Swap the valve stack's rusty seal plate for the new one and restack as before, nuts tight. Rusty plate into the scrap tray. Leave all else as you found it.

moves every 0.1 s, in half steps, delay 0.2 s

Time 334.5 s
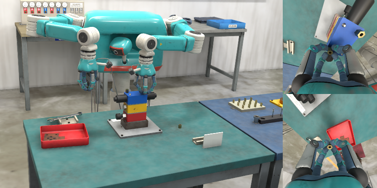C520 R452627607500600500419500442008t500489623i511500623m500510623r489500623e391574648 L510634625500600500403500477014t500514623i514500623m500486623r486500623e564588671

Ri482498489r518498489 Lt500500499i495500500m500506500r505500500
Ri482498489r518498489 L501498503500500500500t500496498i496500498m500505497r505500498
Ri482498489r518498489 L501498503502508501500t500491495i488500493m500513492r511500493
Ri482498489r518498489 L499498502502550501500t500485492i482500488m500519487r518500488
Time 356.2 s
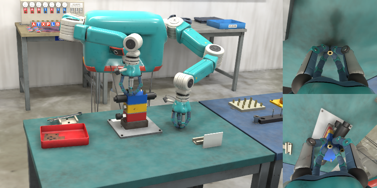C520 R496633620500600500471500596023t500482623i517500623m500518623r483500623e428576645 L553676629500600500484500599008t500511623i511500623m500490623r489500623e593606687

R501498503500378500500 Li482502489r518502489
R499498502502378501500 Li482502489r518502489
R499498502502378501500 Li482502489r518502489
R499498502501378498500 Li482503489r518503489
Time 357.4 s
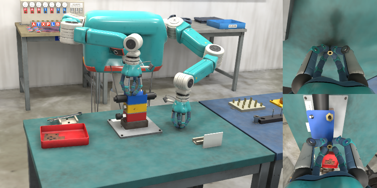C520 R496634620500600500485500401022t500482623i518500623m500518623r483500623e427579645 L553676629500600500484500599008t500511623i511500623m500490623r489500623e593606687

R499498502502378501500t500505500i495500500m500495500r505500500 Li482503489m499516490r518503489
R499498502502378501500 Lt500486492i482503489r518503489
R499498502500404500500m500495500r505500500 Li482503489r518503489
R499496502500452500500t500505500i495500500m500494500r505500500 Li482503489r518503489
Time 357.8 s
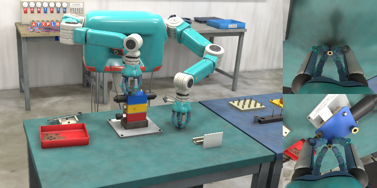C520 R496634620500600500568500426019t500484623i516500623m500516623r484500623e428579645 L553676629500600500484500599008t500511622i511500623m500490623r489500622e593606687

R499496502t500505500i495500500m500494500r505500500 Li482503489m499516490r518503489
Rt500499500i495500500m500499499r505500500 Li482503489m499516490r518503489
Rt500503498i496500498m500494497r504500498 Li482503489m499516490r518503489
R499498502500526500500t500509495i489500493m500487492r512500493 Li482503489m499516491r518503489
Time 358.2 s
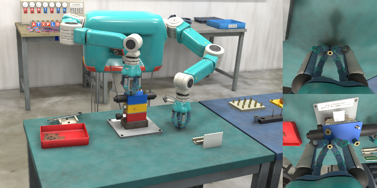C520 R496634620500600500588500452012t500487624i512500624m500513625r488500624e427579645 L553676629500600500484500599008t500511623i511500623m500490623r489500623e593606687

R499498502498574499500t500514492i482500488m500480488r518500488 L499496502i482503489m499516491r518503489
R501498503498608499500t500514492i480500487m500479487r520500487 L499490502i482503489m499516491r518503489
R501496503498620499500m500480488r519500488 L501486503i482503489m499516490r518503489
R501496503498622499500 L501474503500502500500i482503489m499516490r518503489
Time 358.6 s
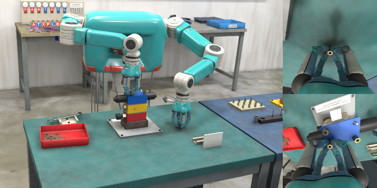C520 R496634620500600500566500425009t500488623i511500623m500511623r490500623e427579645 L553675629500600500484500599008t500511622i511500623m500490623r489500623e593606687

R501496503498622499500 L500456504500504500500i482503489m499516490r518503489
R501496503500622500500 L498432510500504500500i482503489m499516490r518503489
R502496501500622500500 L495412524500506500500i482503489m499516491r518503489
R502496501498622499500 L494396537500508500500i482504489m499516491r518503489
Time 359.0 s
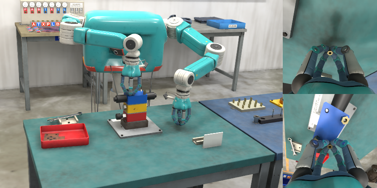C520 R496634620500600500483500402009t500489623i511500623m500511623r490500623e427579645 L553669630500600500485500599008t500511622i511500623m500490623r489500623e596602687

R501496503498622499500 L493388548500508500500i482504489m499516491r518504489e534440516
R500496500498622499500 L491384551500508500500i482504490m499516491r518504489
R500496500497622501500 L491388551502508501500i482504489m499516490r518504488
R500496500497622501500 L492402545502508501500i482504489m499516490r518504488
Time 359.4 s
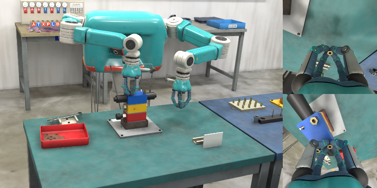C520 R496634620500600501412500452009t500489623i511500623m500511623r490500623e427578645 L551646638500600499491501600008t500511622i511500623m500490623r489500623e602590690

R500496500498622499500 L495426533i482504489m499516490r518504489
R500496500498622499500 L497454521i482504489m499516491r518504490
R500496500498622499500 L498478510i482504489m499516491r518504490
R500496500498622499500 Li482504489m499516491r518504489
